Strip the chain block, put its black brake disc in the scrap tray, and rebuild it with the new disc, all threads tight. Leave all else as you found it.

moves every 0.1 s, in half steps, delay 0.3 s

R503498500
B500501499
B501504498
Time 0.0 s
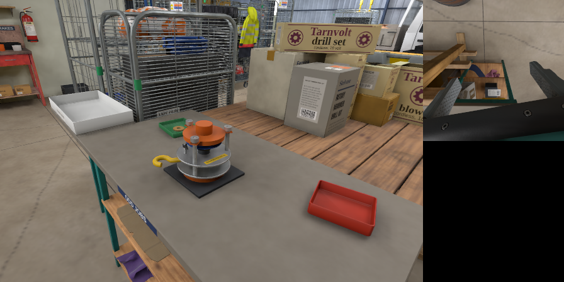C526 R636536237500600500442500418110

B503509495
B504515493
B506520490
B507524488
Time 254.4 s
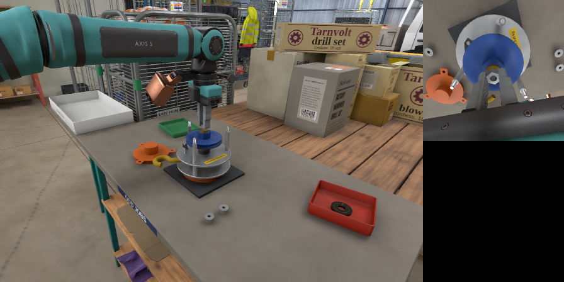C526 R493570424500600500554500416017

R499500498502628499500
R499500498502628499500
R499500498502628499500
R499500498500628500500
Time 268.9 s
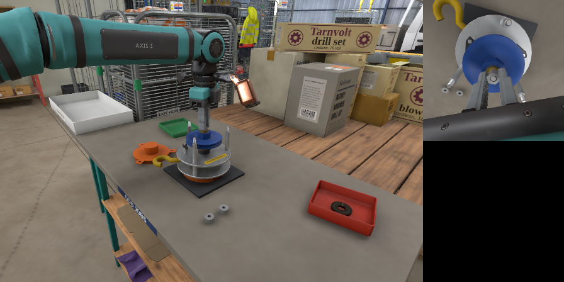C526 R493571424500600500546500589018

R499498498500628500500
R499498498500628500500
R499498498500628500500
R499498498500616500500
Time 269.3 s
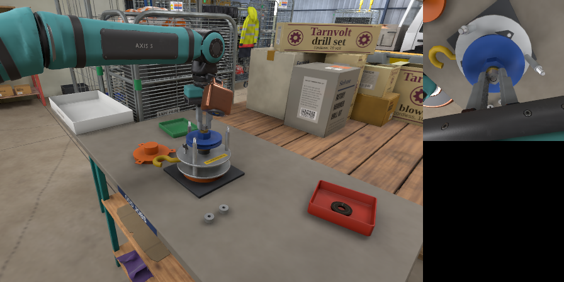C526 R493571424500600500596500527018

R499498498500574500500
R499498498500532500500
hold
hold
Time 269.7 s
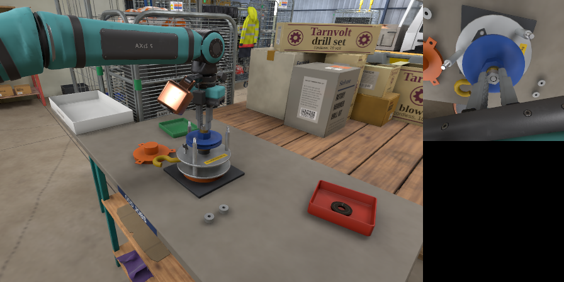C526 R493571424500600500586500449018

R499498498500494500510
R499498498500482500500
R499498498500444500500
R499496498500406500500
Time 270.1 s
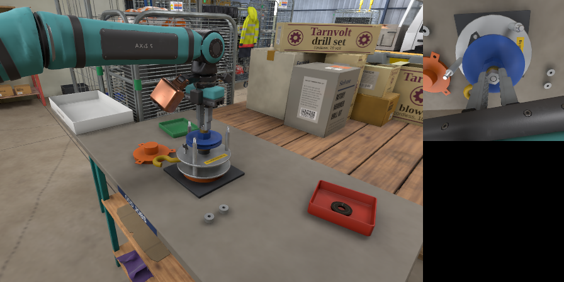C526 R493571424500600500578500438018

R497496497499380498500
R499498498499372498500
R499498498499372498500
R499498498500372500500
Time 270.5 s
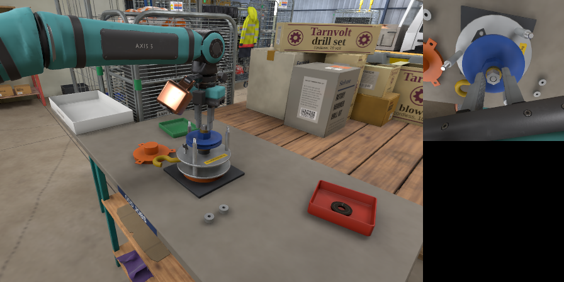C526 R493571424500600500593500464028

R499496498500372500500
R499496498502372499500
R499498498502372499500
R499498498502372499500
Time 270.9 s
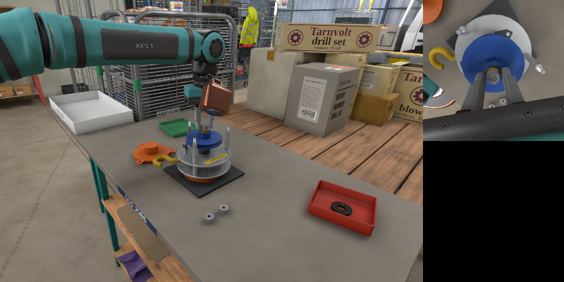C526 R493571424500600500590500543028

R497498497500372500500
R497498500500372500500
R497498500500372500500
R499498498502372499500
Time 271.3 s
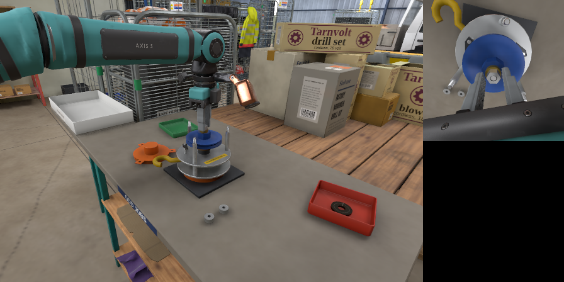C526 R493571424500600500530500595028

R499496498502372499500
R499496498502372499500
R499498498500372500500
R499498498500372500500
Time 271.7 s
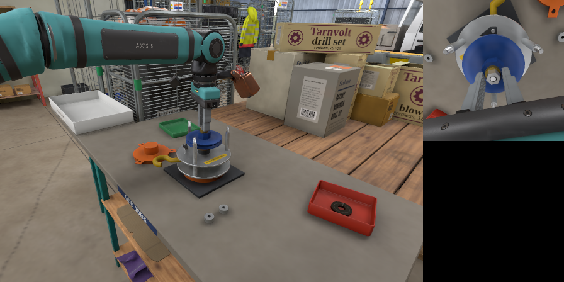C526 R493571424500600500451500587028

R499498498500372500500
R499498498500372500500
R499498498498372501500
R499498498498372501500
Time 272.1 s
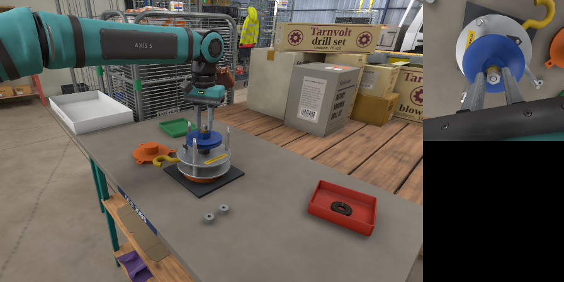C526 R493571424501600500403501523028

R499498498498372501500
R499498498501372502500
R499498498501374502500
R499498498500406500500
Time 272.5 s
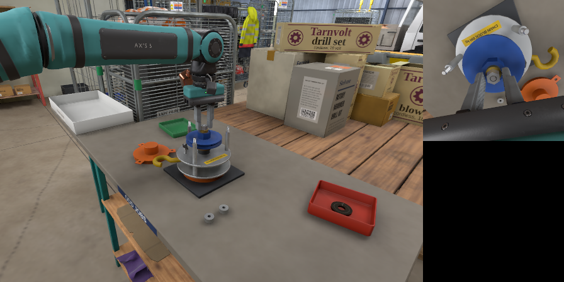C526 R493571424501600500417500445028

R499498498498450501482
R499496498498488501500
R499498498500510500500
R499498498500548500500
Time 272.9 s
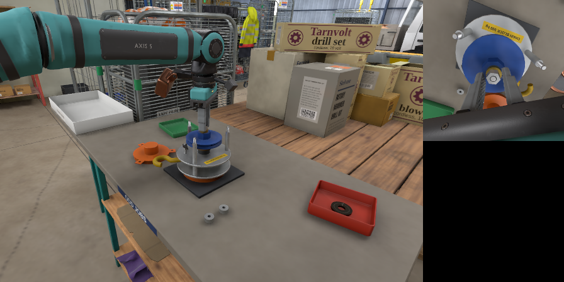C526 R493571424500600501478501402028

R499498498500590500500
R499498498500620500500
R499498498500628500500
R499498498500628500500
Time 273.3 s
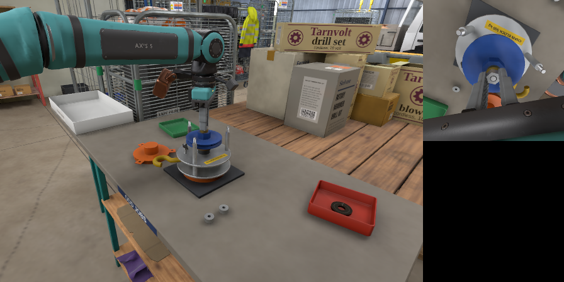C526 R493571424500600500476500403018

R499498498500628500500
R499498498500630500500
R499498498500628500500
R499498498500628500500
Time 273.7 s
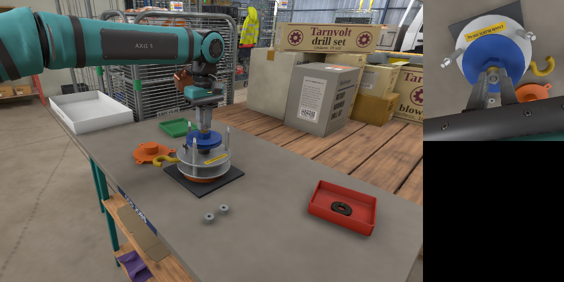C526 R493571424500600500414500448018

R499498498500628500500
R497498497500630500500
R497498497500628500500
R497498497500626500500
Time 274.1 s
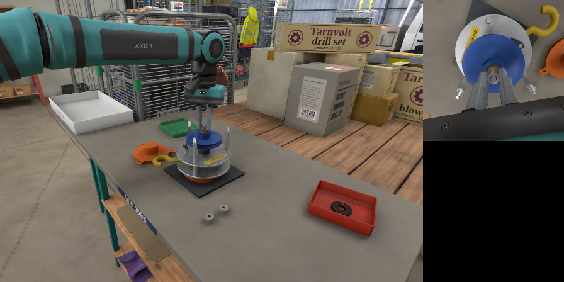C526 R493571424500600500404500527018

R499498498500626500500
R499498498500626500500
R499498498500628500500
R499498498500630500500
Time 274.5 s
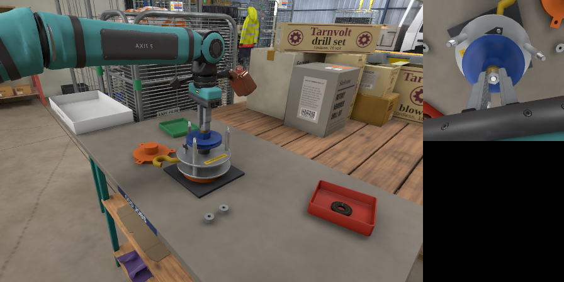C526 R493571424500600500454500589018

R499498498500630500500
R499498498500612500500
R499498498500570500500
hold
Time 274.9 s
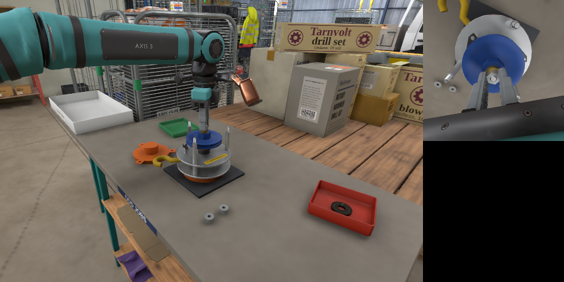C526 R493571424500600500533500594018

hold
hold
R499498498500530500500
R499498498500558500500
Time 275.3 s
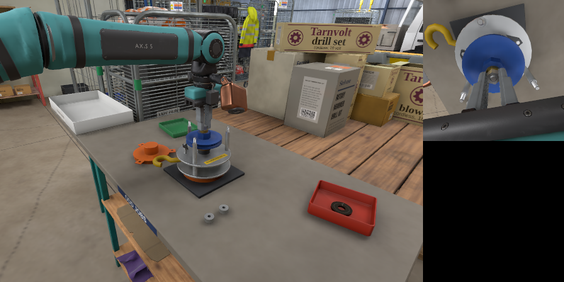C526 R493571424500600500574500567018

R499498498500580500500
R499498498500582500500
R499498498500582500500
R499498498500578500500
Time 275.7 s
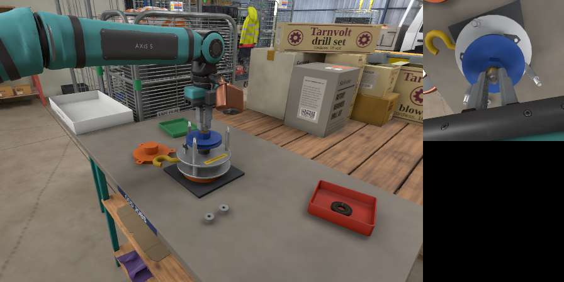C526 R493571424500600500584500555018

R499498498500556500500
hold
R499496498500510500500
hold
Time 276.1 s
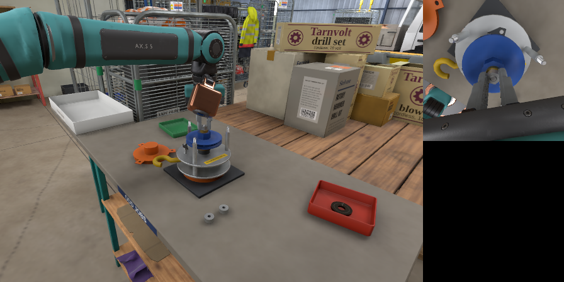C526 R493571424500600500600500508018

hold
R499496498500504500519
hold
hold
R499498498
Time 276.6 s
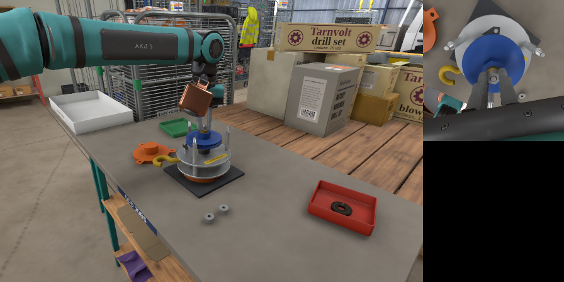C526 R493571424500600500600500497018

R499488498500496500500
R497468500500486500500
R490454503500464500500
R478452511500438500500
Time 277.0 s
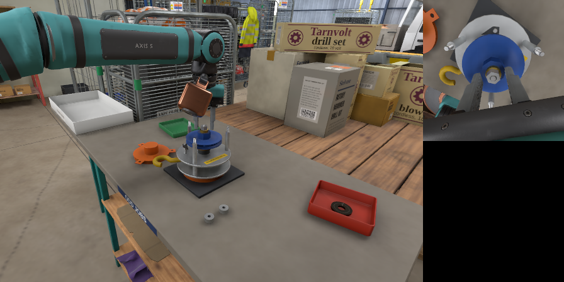C526 R493571424500600500600500496037

R457466520500418500500
R439482533502410499500
R417502544502408499539
R399518553500408500500
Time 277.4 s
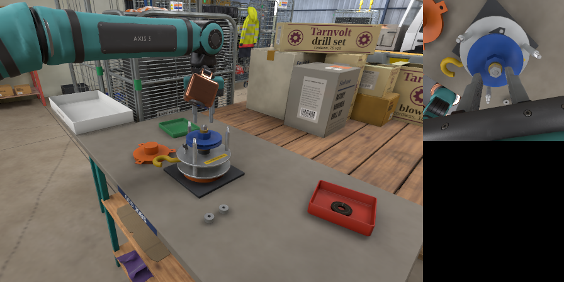C526 R491565424500600500599500516037

R387534561500408500500
R384544563500410500500
R388550559500410500500
R396554556500410500500
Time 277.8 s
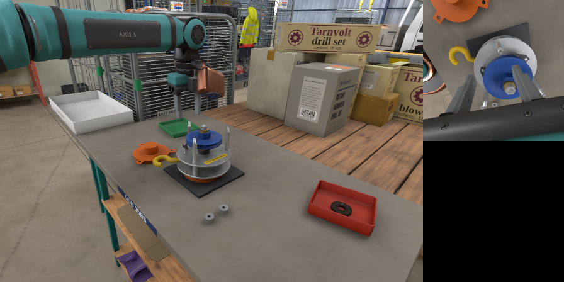C526 R478564432500600500574500568069

R408558548501408502500
R422562541501408502500
R439562530501408502500
R454564523501408502500
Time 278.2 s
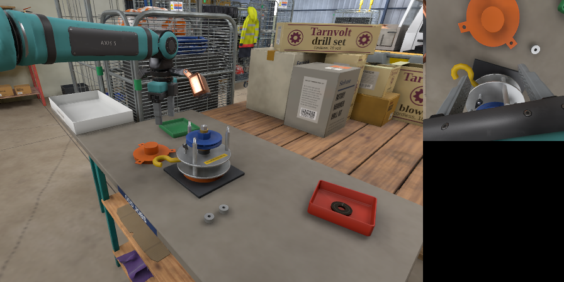C526 R458573444501600499524501597076

R469562516501416502500
R482558507501428502500
R493542504503450500500
R499522498503472500500
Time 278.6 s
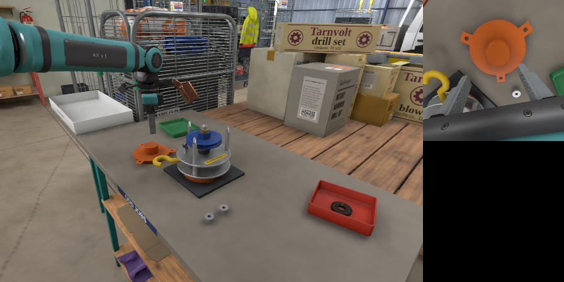C526 R445585450500600499466501594076

R499504498
hold
R500496497500502500500
R500498497
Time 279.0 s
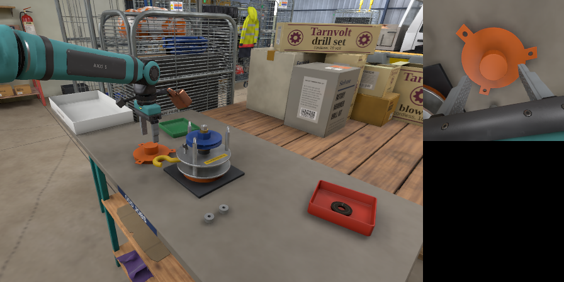C526 R443594452500600500434500576076

hold
R499508498
R499524498
R500542497
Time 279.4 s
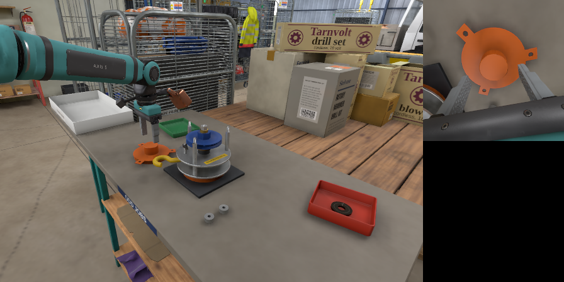C526 R443594452500600500434500575076

R500552497
R500548497
R499538498
R499520498
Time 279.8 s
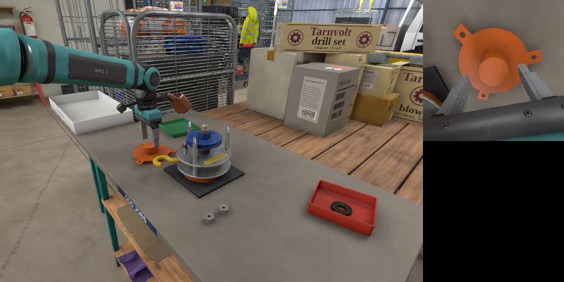C526 R443599452500600500434500575076

R500508497
hold
R500498497
R499498498500500500460
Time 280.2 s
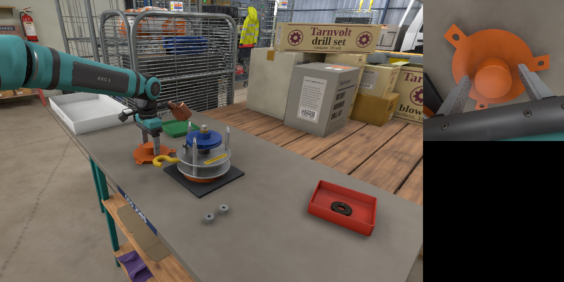C526 R443606452500600500434500575076

R499498498500500500460
R500498497500500500460
R500498497500500500460
R500498497500500500490
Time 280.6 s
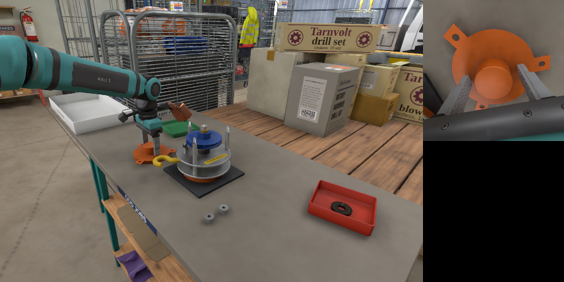C526 R443606452500600500434500575063

R499498498500500500490
R499498498500500500490
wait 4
R500470497
R502442496
R503404495
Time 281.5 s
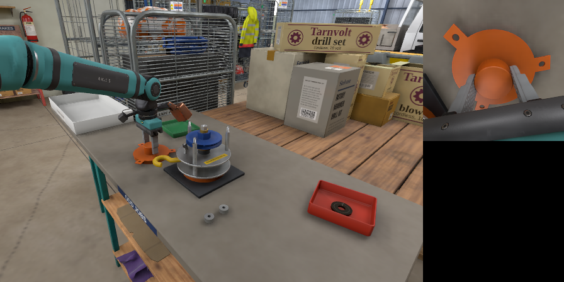C526 R443606452500600500434500575052

R508380494
R514372491
R520374486
R527386483
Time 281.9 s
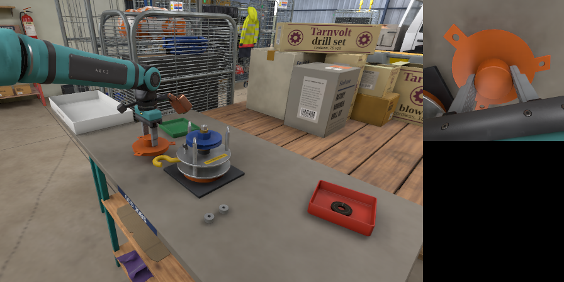C526 R443596452500600500434500575052

R532396479
R538408476
R544416474
R551426471
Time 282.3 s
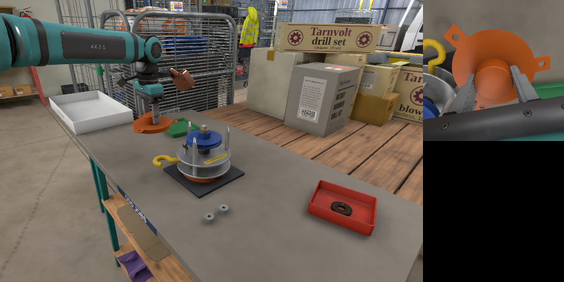C526 R447574449500600500434500575052

R557436465
R565448462
R569458458500498500500
R575470456
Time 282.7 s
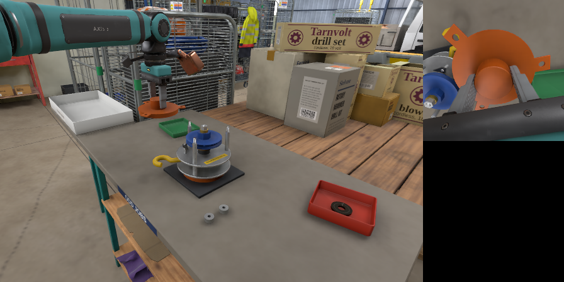C526 R455559445500600500434500575052

R580480452
R589492447
R594502445
R597516445
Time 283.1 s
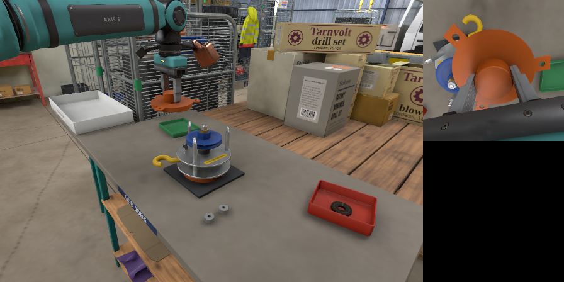C526 R468553437500600500434500575052

R591528447
R566540461
R536542475
R511528491
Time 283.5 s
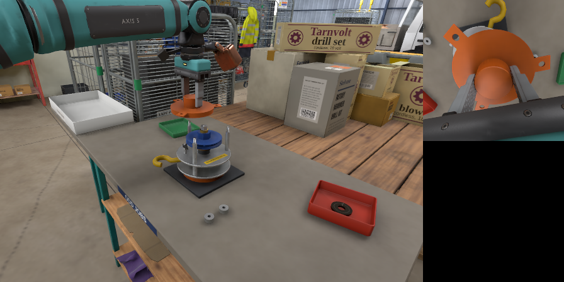C526 R486554428500600500434500575052

hold
hold
hold
R499512498
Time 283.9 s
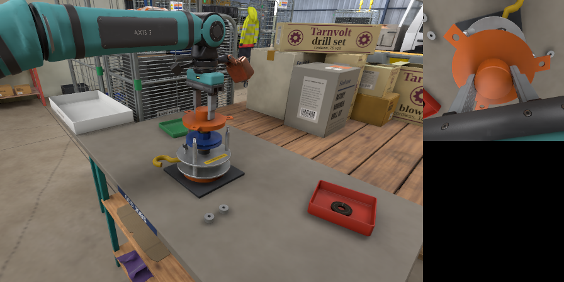C526 R493562423500600500434500575052

R499530498
R499546498
R499548498
R499538498
R499526498
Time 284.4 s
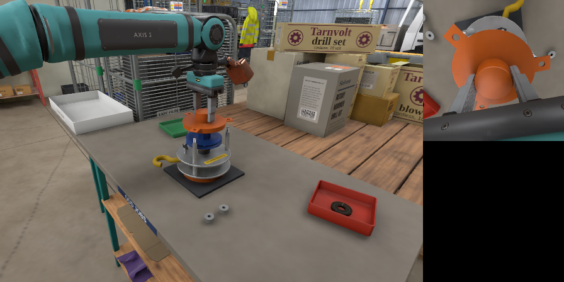C526 R493564424500600500434500575052

hold
hold
hold
R499496498
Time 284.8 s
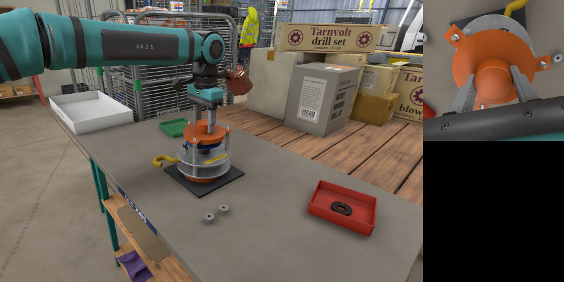C526 R493572424500600500434500575052

hold
R499498498500500500523
hold
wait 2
R499494498
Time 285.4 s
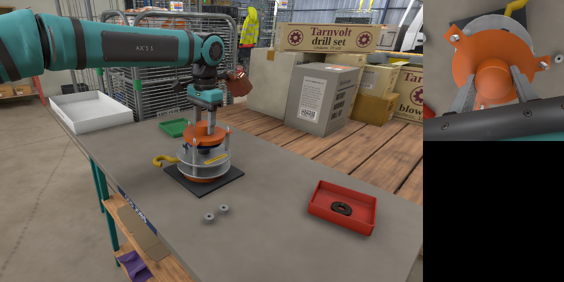C526 R493573424500600500434500575063

R499474498
R497452500
R492440509
R488444526
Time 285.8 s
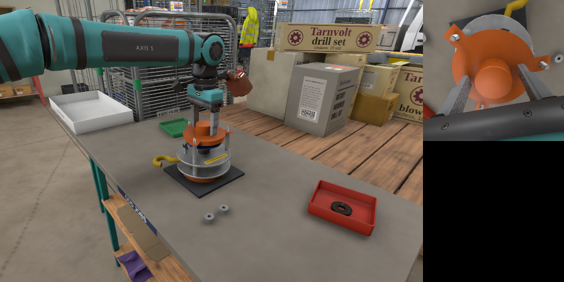C526 R493573424500600500434500575075

R475464555
R466484581500500500465
R457504596
R457516598
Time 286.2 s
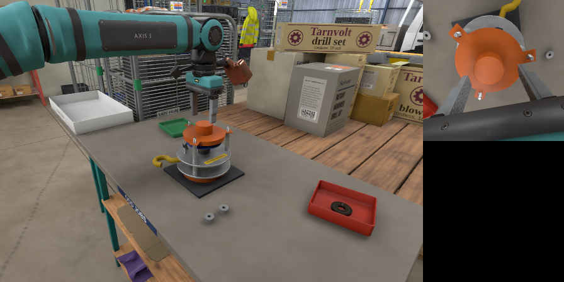C526 R492563426500600500434500575075

R459526591
R461534585
R466542575
R468548568
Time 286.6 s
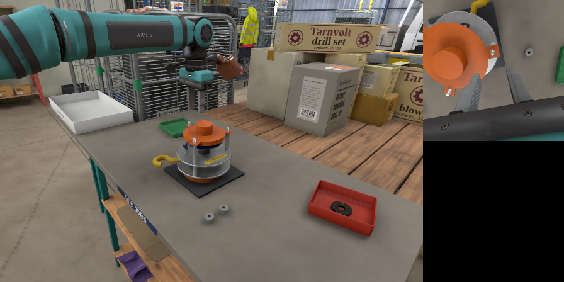C526 R485564444500600499434501575040

R475556560
R475562552
R481572542
R484576534
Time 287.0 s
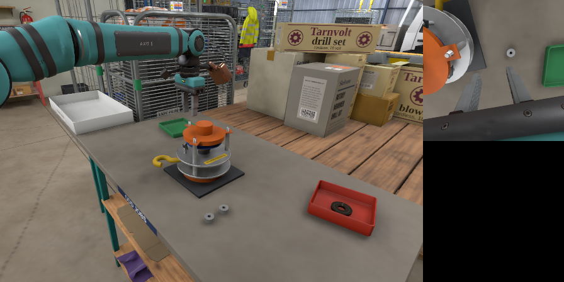C526 R479572458500600499434501575040

R489582525
R493586516
R494580508502502499500
R497564503
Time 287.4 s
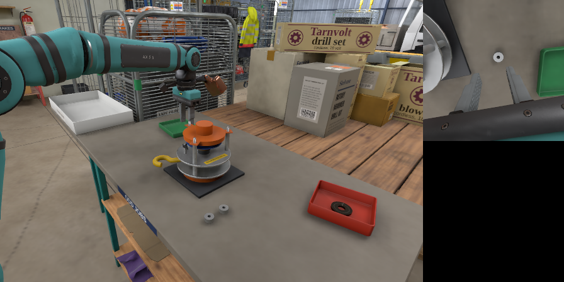C526 R475586466500600499434501575040

R499536498
R500514497
hold
hold
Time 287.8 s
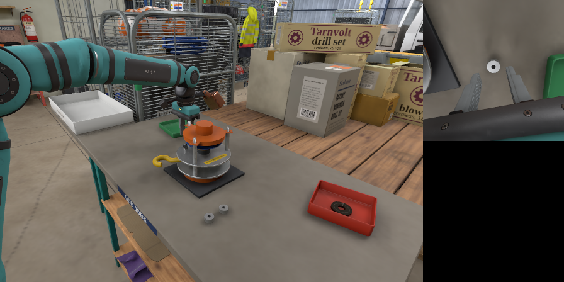C526 R474600468501600500434501575040

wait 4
R502496499
hold
hold
hold
R500522497
